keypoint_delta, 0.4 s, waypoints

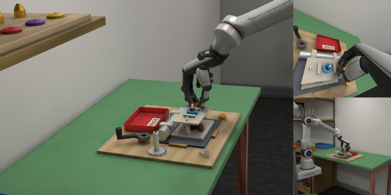R 142 557 1462, 0 100 -1, -60 1 80, 17, tips 22 48 176, 33 86 177, 8 86 177, -14 57 90, -30 56 81. Base. Camera 659, -2 34 94, 100 6 0

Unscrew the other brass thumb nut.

R500499500496501517506501485t503530488i498486495m500484493r499501493l500502494 B500500500
